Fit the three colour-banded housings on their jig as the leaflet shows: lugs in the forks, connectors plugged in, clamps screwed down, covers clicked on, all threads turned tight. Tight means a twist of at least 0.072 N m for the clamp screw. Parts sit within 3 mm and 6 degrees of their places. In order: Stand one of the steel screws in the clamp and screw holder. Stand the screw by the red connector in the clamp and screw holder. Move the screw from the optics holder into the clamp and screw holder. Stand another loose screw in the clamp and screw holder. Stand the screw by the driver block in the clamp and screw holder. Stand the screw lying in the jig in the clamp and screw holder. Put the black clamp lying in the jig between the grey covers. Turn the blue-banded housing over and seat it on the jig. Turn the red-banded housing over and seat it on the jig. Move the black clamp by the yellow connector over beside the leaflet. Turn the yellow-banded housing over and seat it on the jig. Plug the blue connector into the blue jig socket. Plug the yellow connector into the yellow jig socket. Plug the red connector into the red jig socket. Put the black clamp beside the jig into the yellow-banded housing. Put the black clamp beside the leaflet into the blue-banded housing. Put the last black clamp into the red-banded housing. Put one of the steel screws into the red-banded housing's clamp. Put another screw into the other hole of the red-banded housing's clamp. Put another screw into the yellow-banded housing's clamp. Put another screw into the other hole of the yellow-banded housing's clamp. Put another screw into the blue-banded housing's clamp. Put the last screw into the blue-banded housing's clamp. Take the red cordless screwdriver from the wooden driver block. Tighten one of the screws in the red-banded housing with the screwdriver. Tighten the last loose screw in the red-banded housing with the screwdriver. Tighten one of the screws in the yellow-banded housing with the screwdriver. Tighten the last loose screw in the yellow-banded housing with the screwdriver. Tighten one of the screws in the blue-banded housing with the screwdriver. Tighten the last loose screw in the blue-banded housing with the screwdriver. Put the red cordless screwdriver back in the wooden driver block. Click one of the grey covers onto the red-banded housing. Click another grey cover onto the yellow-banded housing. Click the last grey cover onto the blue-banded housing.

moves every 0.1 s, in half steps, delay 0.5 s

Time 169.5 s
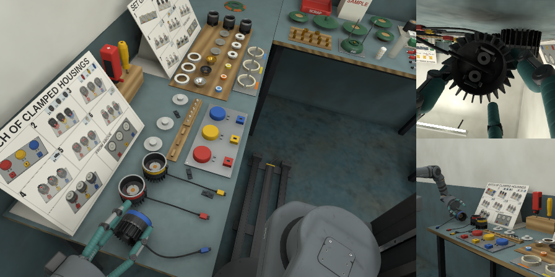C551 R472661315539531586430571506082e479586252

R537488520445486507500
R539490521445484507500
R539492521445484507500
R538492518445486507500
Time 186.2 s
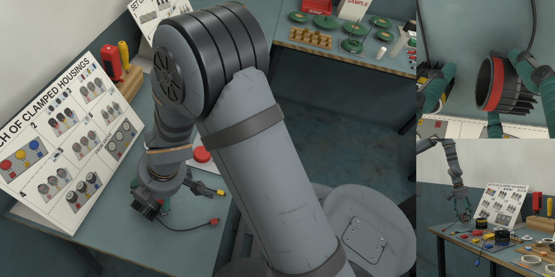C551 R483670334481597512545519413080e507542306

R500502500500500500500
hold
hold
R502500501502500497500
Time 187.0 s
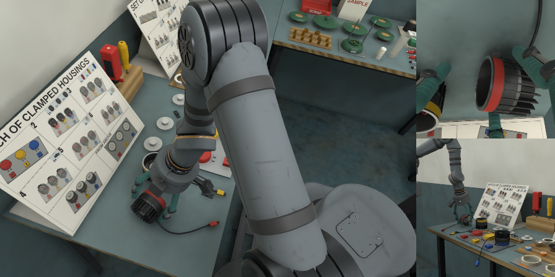C551 R483675334468595499545514412093e511548324

R499490497528508454500
R497490501527504451500
R496490499526502450500
R494490498526500450500
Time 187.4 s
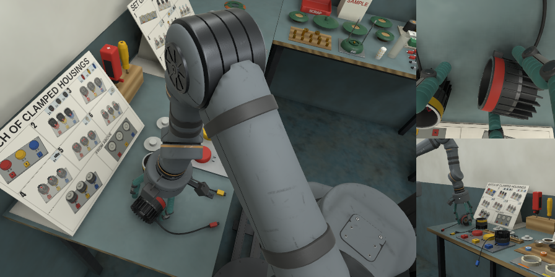C551 R484675334480597512544519412093e508547313

R494492498527498451500
R494492498527496451500
R493492496531492453500
R493492496533490457500
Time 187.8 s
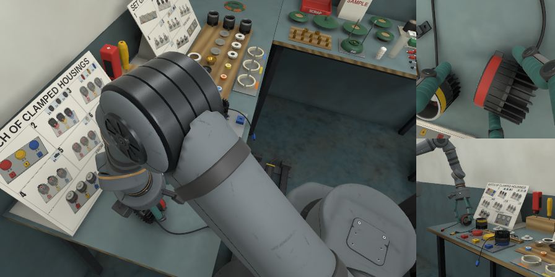C551 R483672334518593533548520415093e492552293

R493492496538490460500
R493494496540488464500
R494496494543486468500
R494496494543484471500
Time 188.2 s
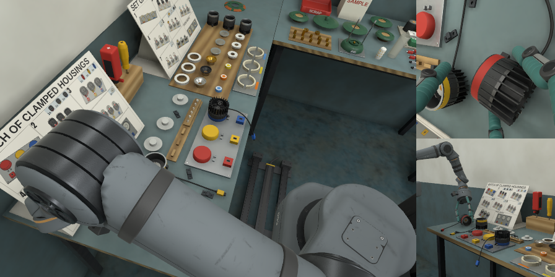C551 R482671333547572550557518420093e475566284

R494496494540486476500
R496498495532488480500
R499500497519494489500
R500500500508498496477
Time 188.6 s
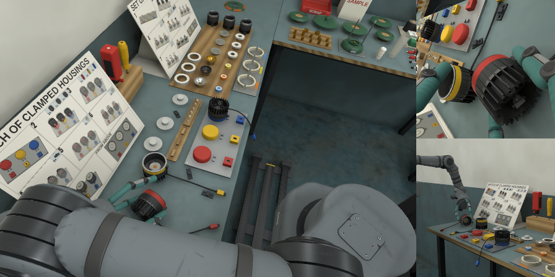C551 R480669332558541570569522431093e465588275

R502498501
R500496500
R500496500
hold
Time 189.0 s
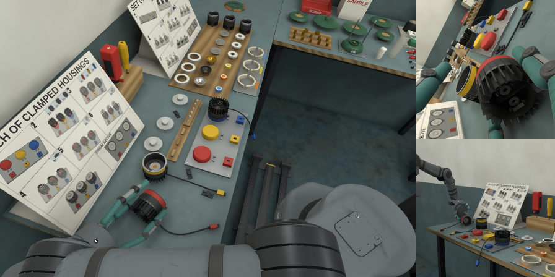C551 R479669330557515581577526442093e465606269

hold
hold
hold
hold
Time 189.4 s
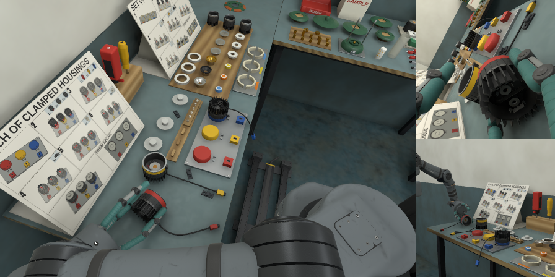C551 R479668331556514581577526442083e465606269

hold
hold
hold
R498474503483494503500
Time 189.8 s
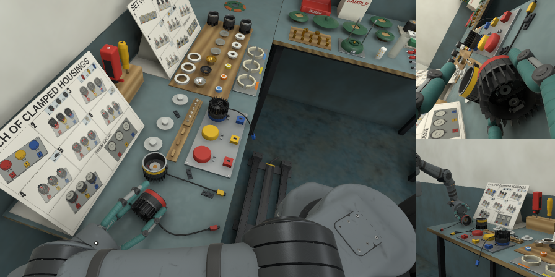C551 R479668331556514581577526442082e465606269

R497450508464488507500
R503446507452486511500
R504456508450484510500
R505468511450484510500
R509476511450484510500e562372543
R519482515448484509500e574384551
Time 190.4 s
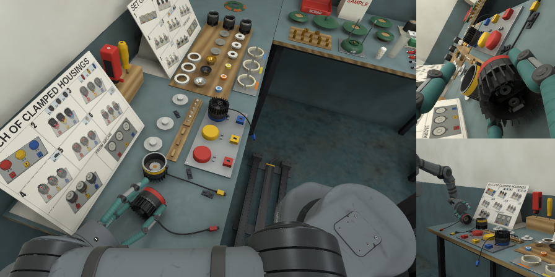C551 R479663332551526582580521443082e464590269

R526482515448484509500e573396560
R528486519447484511500
R532492521447484511500
R535492520447484511500
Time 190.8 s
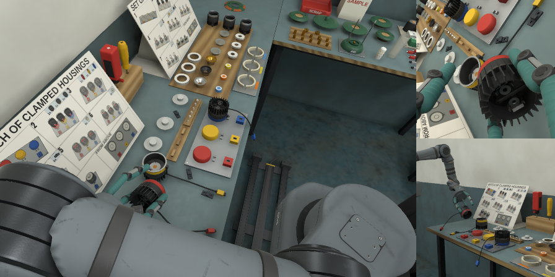C551 R480656334537559572586507450082e474557275

R536492519447484511500
R529494517451484509500
R522498514456486509500e531466606
R518500512458486509500e529476608
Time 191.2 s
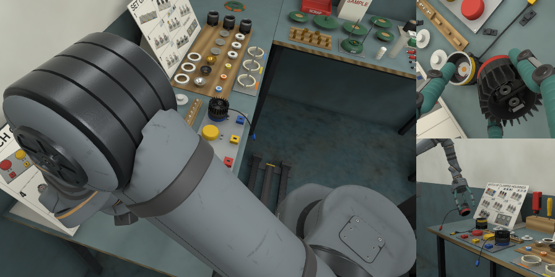C551 R485653337525583551591498459082e486541285

R514498507458486509500e528486607
R513498506457486510500e530496604
R513498523465490510500e531504595
R522500553478494507500e534510587
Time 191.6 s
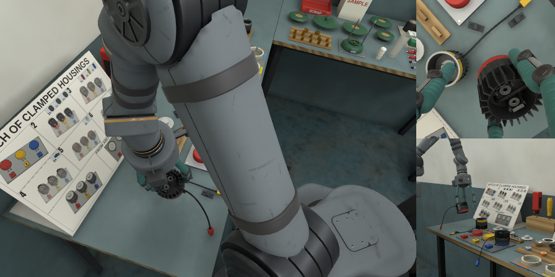C551 R493651341512598517596492474082e500525310

R533500577489498505500e537516579
R539502593496500502500
R541500599
R541502599
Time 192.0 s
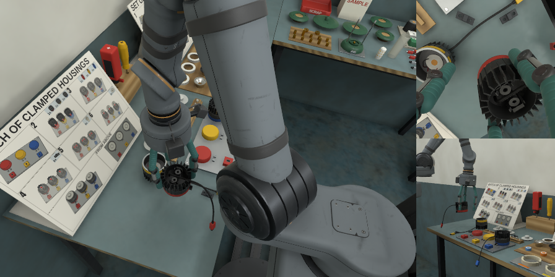C551 R495651343507600494599492485082e504523326

R538510592
R532524579
R524536559
R514542538
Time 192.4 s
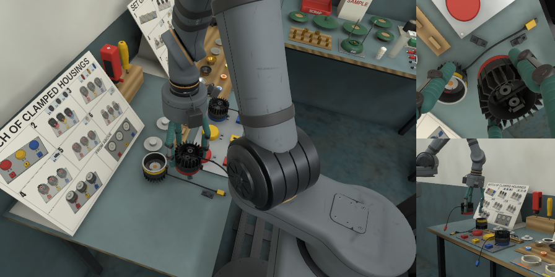C551 R504651363504599486599494488082e514527347

R505534518
hold
hold
hold
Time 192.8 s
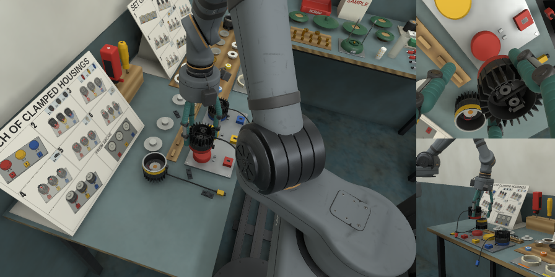C551 R511656380505599486599494488082e519533360

R500500500
R499500502
R500504500
R503520499
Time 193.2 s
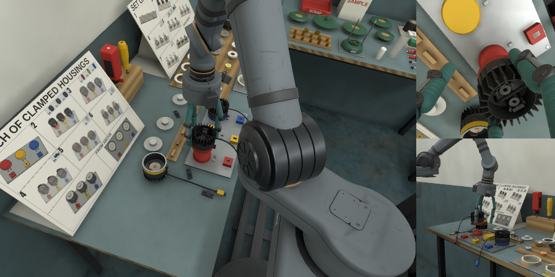C551 R512660382505599487599494487082e519537363

R504536501
R503542502
R503538502
R502528501
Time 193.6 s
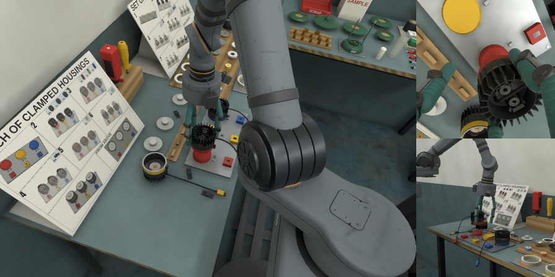C551 R512661382505599487599494488082e518537364

R500520500
R500516500
R500514500
R500512500
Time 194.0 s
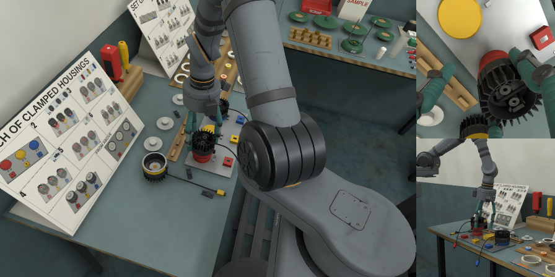C551 R513669383505599487599494488082e517543368

R500510500
R501508498
R500508500
hold
